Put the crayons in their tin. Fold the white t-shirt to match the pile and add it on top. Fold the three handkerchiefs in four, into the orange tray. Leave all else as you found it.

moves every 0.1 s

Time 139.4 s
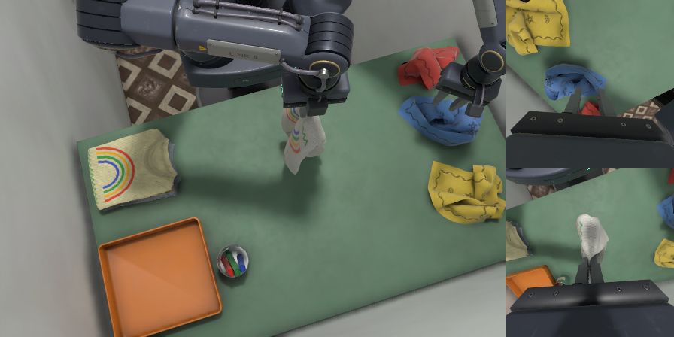C575 R526676325501600499600499507004e450616339 L616710345500600500408500539031e580605397

R482496498500518500500
R484498498500518501500
R485498498500519501500
R485499499500519500500
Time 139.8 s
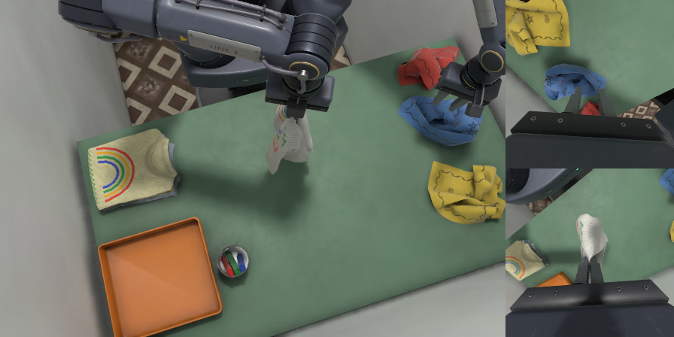C575 R520675324500600500598500478004e445613344 L616710345500600500408500539031e580605397

R484500499500518500500
R485499500500518500500
R486499499499518500500
R485499499500519500500
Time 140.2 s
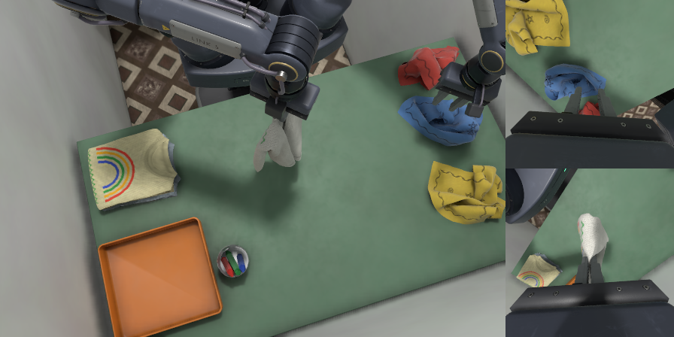C575 R513675323500600499588500452004e440610350 L616710345500600500408500539031e580605397

R485499499500519500500
R485499499500518500500
R486499499500518500500
R486499499500518500500
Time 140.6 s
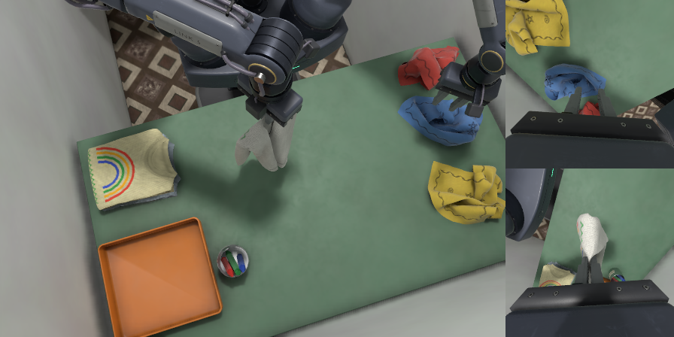C575 R507675322500600499571500429004e437608356 L615710345500600500408500539031e580605397

R486499499500518500500
R485500499500518500500
R485500499500518500500
R485499499500519500500
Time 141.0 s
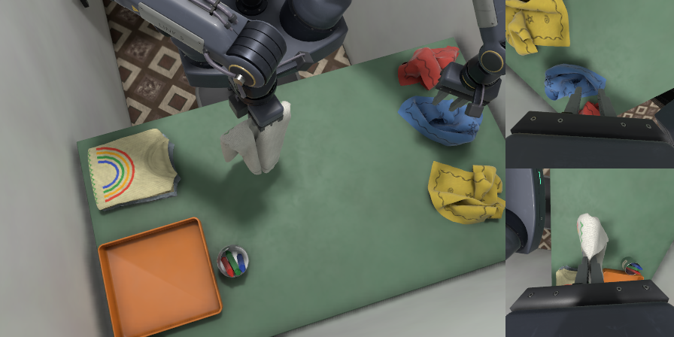C575 R501675321500600500548500413004e434606361 L615710345500600500408500539031e580605397

R485499499500519501500
R485499499500518501500
R486499499500518500500
R486499500500519500500
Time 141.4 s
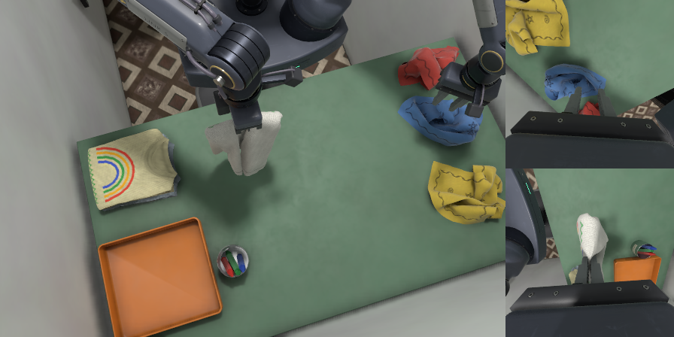C575 R494675321499600500521500402004e433605366 L615710345500600500408500539031e580605397

R485499500500518500500
R486499501499518500500
R486500502499518500500
R486499502500518500500
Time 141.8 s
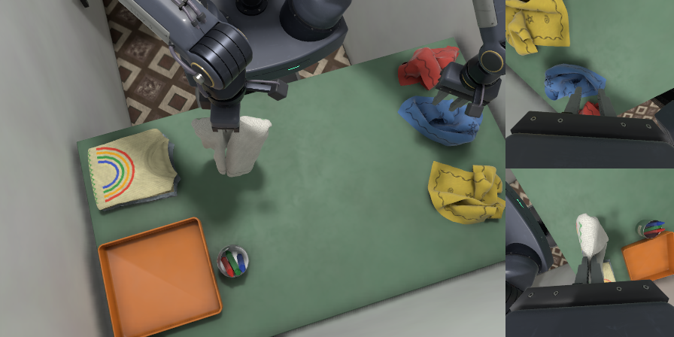C575 R488675321499600499494499400004e431604372 L615710345500600500408500539031e580605397

R486499502500518500500
R486500502500518500500
R486499503500518500500
R486499503500519500500
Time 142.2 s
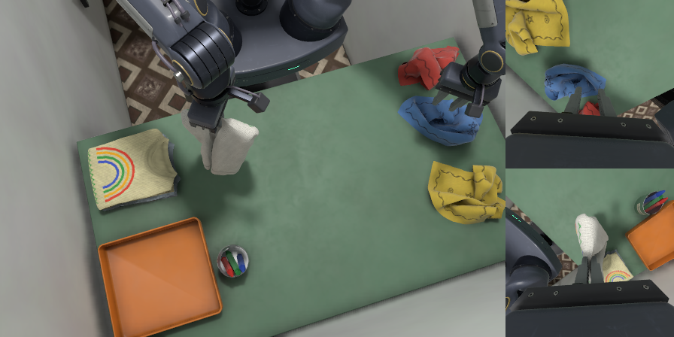C575 R482675321499600500466500406004e430603377 L615710345500600500408500539031e580605397

R486499502500518500500
R486500502500518500500
R486499502500519500500
R486499502500519500500
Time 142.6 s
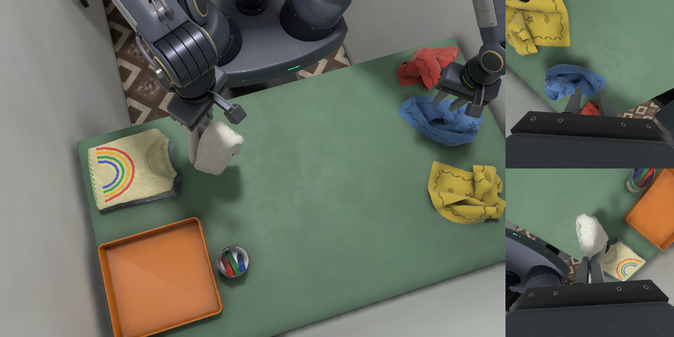C575 R476675322499600500441500419004e430602382 L615710345500600500408500539031e580605397

R486499502500518500500
R486499503500518500500
R486499503500518500500
R487500503500518500500
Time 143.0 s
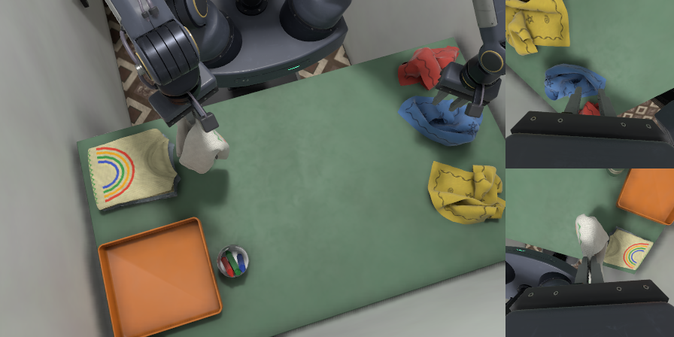C575 R470675322500600500421500439004e429602387 L615710345500600500408500539031e580605397

R486500502500519500500
R486499502500518500500
R487499502500517501500
R488499502500515501500
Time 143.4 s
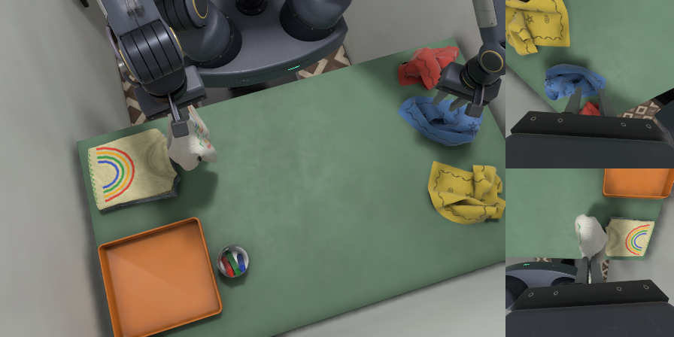C575 R465675323499600501408499462004e430601391 L615710345500600500408500539031e580605397

R492499502500511500500
R495499502500507500500
R497500501500503500500
R499500501
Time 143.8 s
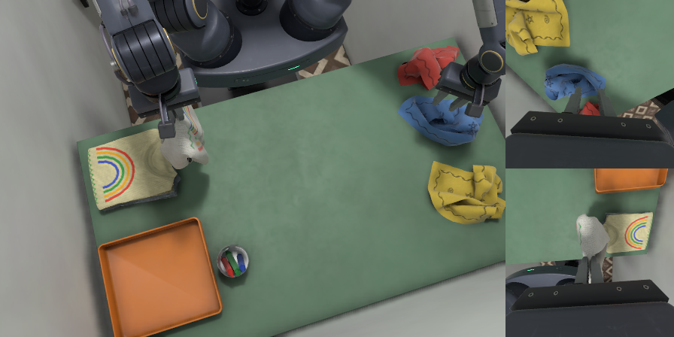C575 R463675323499600501405499470004e430601392 L615710345500600500408500539031e580605397

hold
hold
hold
hold
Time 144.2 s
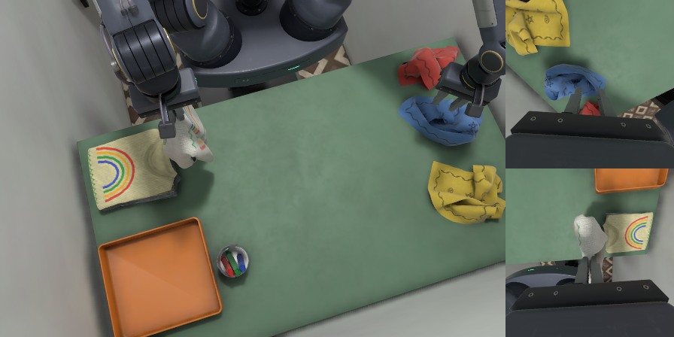C575 R463675323499600501405500470004e430601392 L615710345500600500408500539031e580605397

R500499501
hold
hold
hold
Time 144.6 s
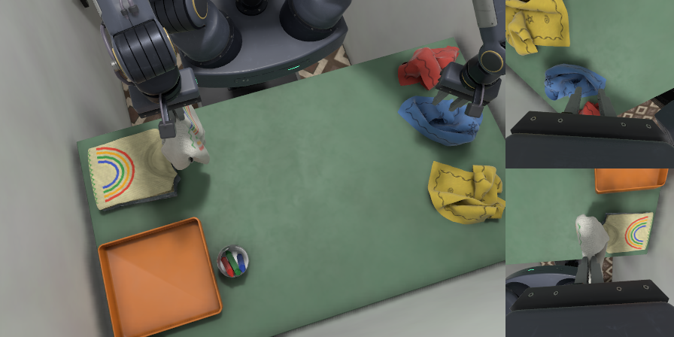C575 R463675323499600501405500470004e430601392 L615710345500600500408500539031e580605397

hold
hold
hold
hold
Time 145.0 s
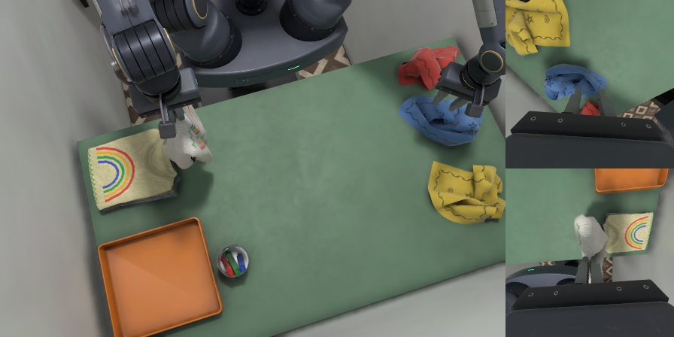C575 R463675323499600501405500470004e430601392 L615710345500600500408500539031e580605397

hold
hold
hold
hold
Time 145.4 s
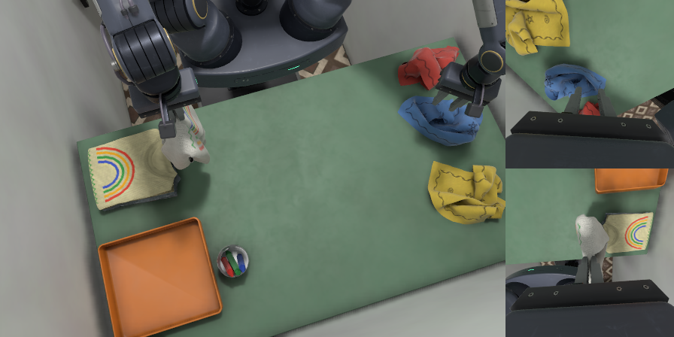C575 R463675323499600501405500470004e430601392 L615710345500600500408500539031e580605397

hold
hold
hold
hold
hold
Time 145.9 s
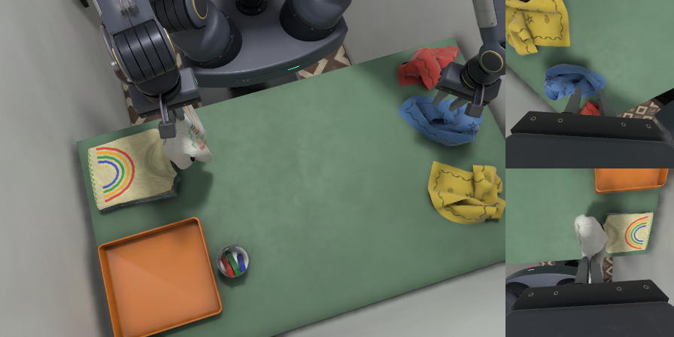C575 R463675323499600501405500470004e430601392 L615710345500600500408500539031e580605397

hold
hold
hold
hold
R498500501
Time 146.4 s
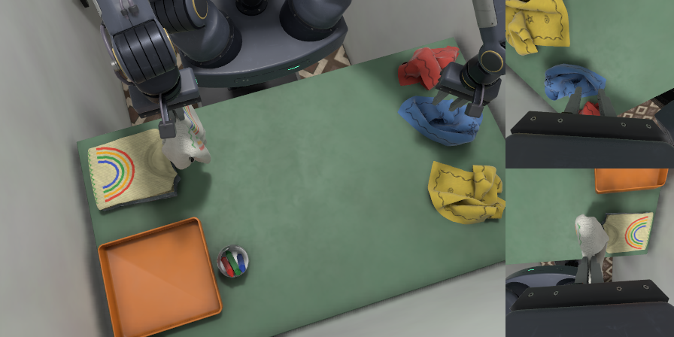C575 R463675323499600501405500470004e430601392 L615710345500600500408500539031e580605397

R495500501
R491501500
R488503498
R485504498
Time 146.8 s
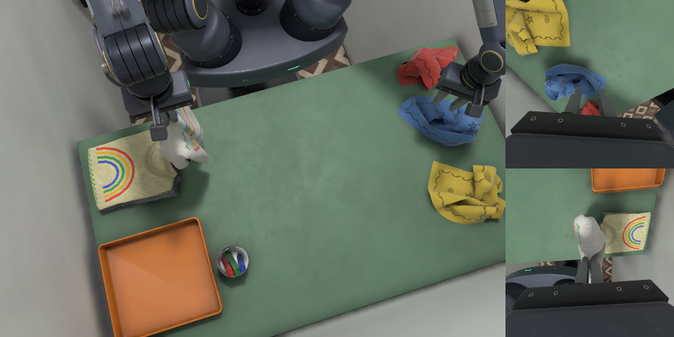C575 R458677322499600501405500470004e430601393 L615710345500600500408500539031e580605397

R483504498
R483504498
R483504497
R484505497
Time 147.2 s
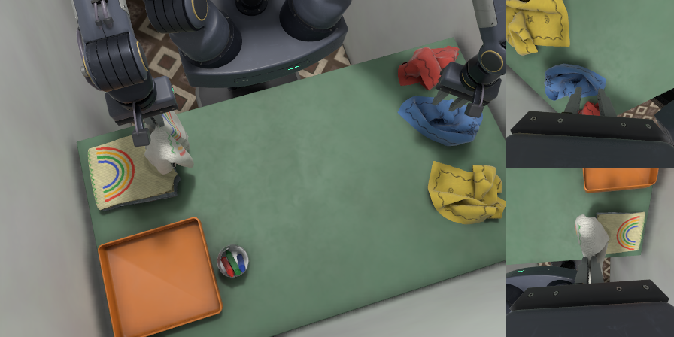C575 R451679320500600501405500470004e431601393 L615710345500600500408500539031e580605397

R485507498
R486509498
R487510497
R487510497
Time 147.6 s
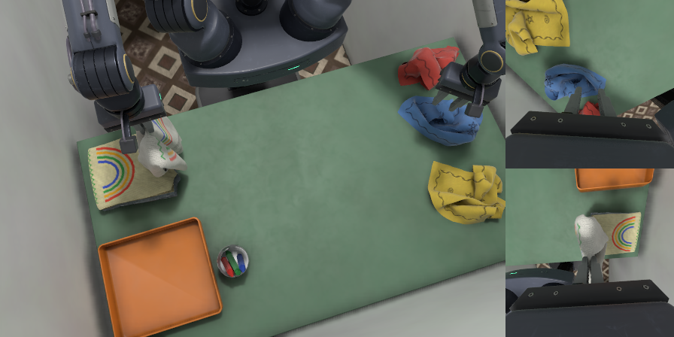C575 R445683319499600501405500470004e431601392 L615710345500600500408500539031e580605397

R487510497
R487511497
R487511498
R487511498
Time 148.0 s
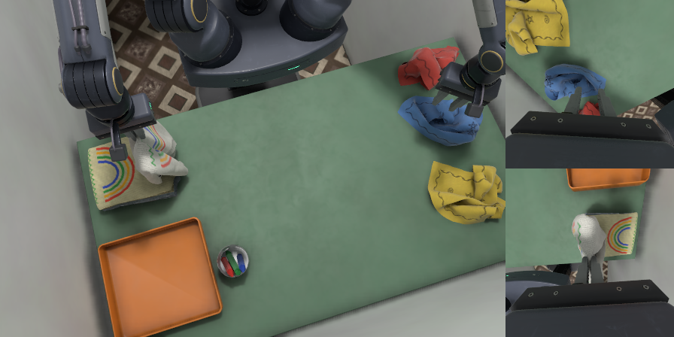C575 R439688317499600501405500470004e430601390 L615710345500600500408500539031e580605397

R488510497
R487511497 L500499501
R487511497
R488510497
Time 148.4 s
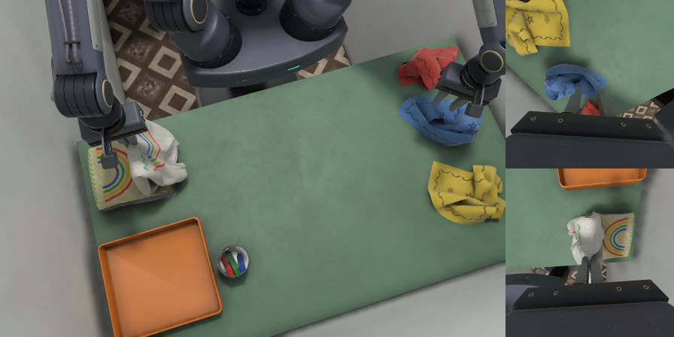C575 R434693315499600501405500470004e430602386 L615710345500600500408500539031e580605397

R488510498
R487511498
R487512498
R487512497
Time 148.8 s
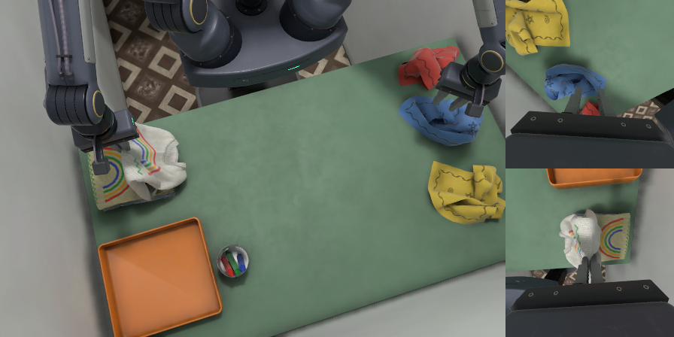C575 R428699314499600501405500470004e429602383 L615710345500600500408500539031e580605397

R488511497
R489510497
R490509498
R493506499
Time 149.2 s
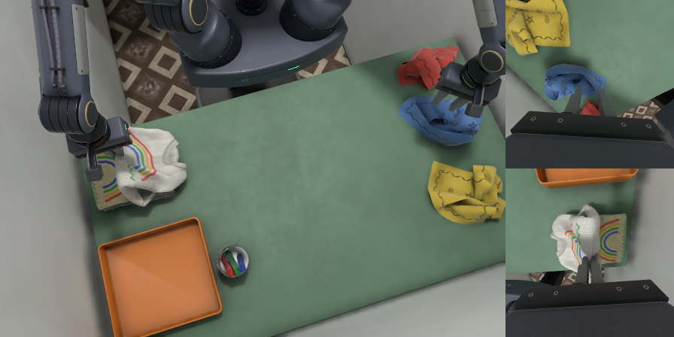C575 R424703312499600501405500470004e428603379 L615710345500600500408500539031e580605397

R496503500
hold
R499500501
hold
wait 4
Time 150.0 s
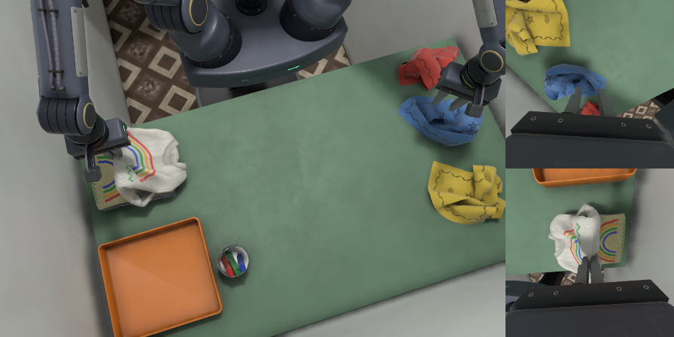C575 R423704312499600501405500470004e428603378 L615710345500600500408500539031e580605397

R499501500
R497502500
R495504500
R493507499
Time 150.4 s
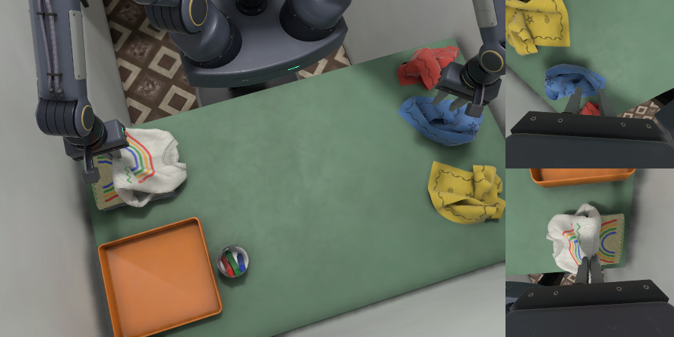C575 R421706312499600501405500470004e427604377 L615710345500600500408500539031e580605397

R491509498
R490510498
R490510498
R490509498e492505493
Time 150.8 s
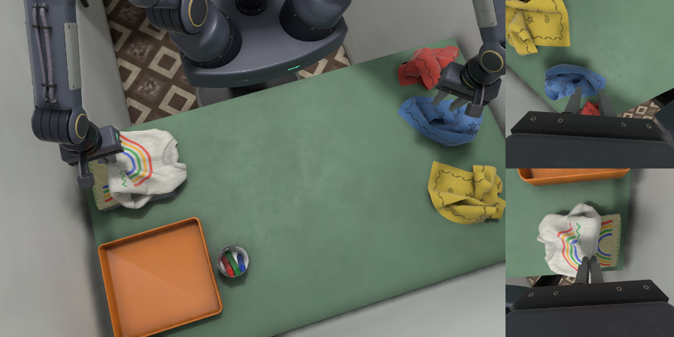C575 R418710310499600501405500470004e426605373 L615710345500600500408500539031e580605397

R490509498
R489510498
R490510498
R490510498500500499500
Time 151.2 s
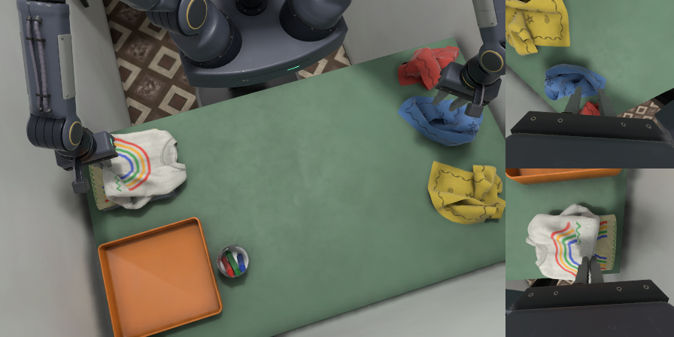C575 R413715309500600501405500470004e423608370 L615710345500600500408500539031e580605397

R490510498
R490510498500500499500
R490510499500501498500
R490510498500501498500
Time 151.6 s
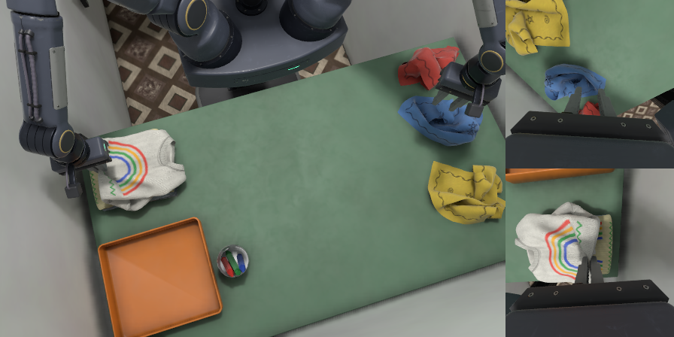C575 R408720308502600501404503471004e420610366 L615710345500600500408500539031e580605397

R490510498501500498500
R490510499
R491508499500500498500
R492507499
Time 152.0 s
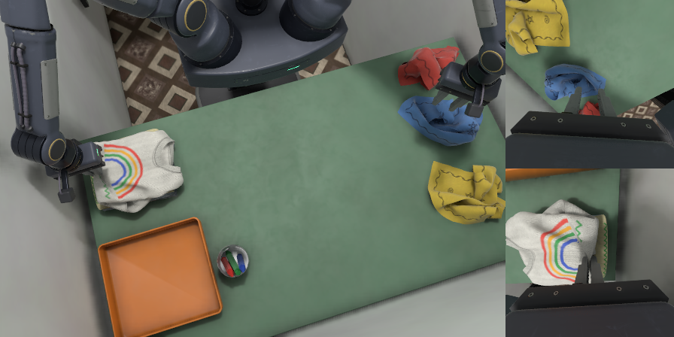C575 R404724307505600502405506471004e417613362 L615710345500600500408500539031e580605397

R495505499500500499500
R497503499
hold
R500500501
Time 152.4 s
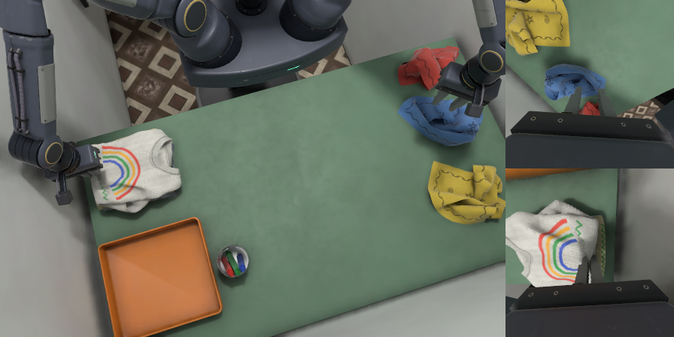C575 R403726306506600503405507470004e416615361 L615710345500600500408500539031e580605397

hold
hold
R500500501500500499500
R499502501501500498500
R498505501501500497500
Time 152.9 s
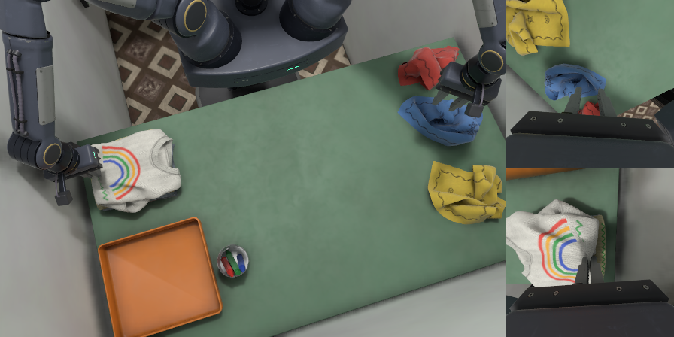C575 R402727306508600504405509470004e415616360 L615710345500600500408500539031e580605397

R498507500501500496500
R498508500501500495500
R497509501501500495500
R497509501501501495500
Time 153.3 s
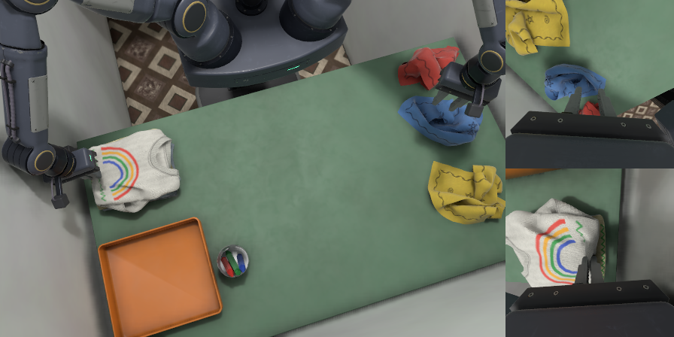C575 R401730306514599505406515470004e412619358 L615710345500600500408500539031e580605397

R497508500501500496500
R498506501501499496500
R497505501502499495500
R498504501
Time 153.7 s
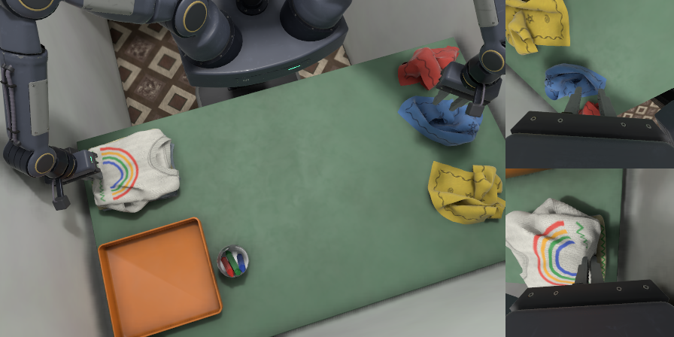C575 R401733305515599506406516471004e410621356 L616710345500600500408500539031e580605397

R496503501501500496500
R497502501
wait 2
R497502501501500495520
hold
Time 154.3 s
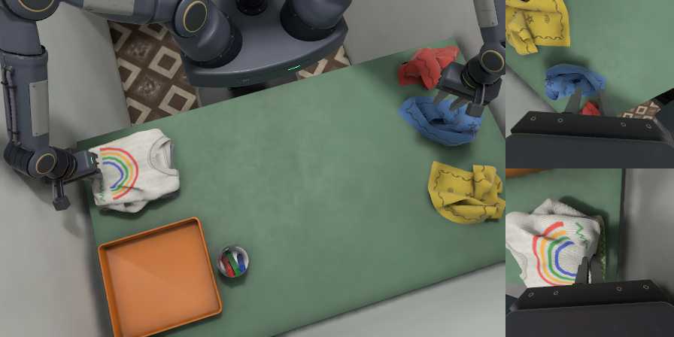C575 R401733305515599506406517472004e410621356 L616710345500600500408500539031e580605397

hold
hold
hold
R497502502501499495500
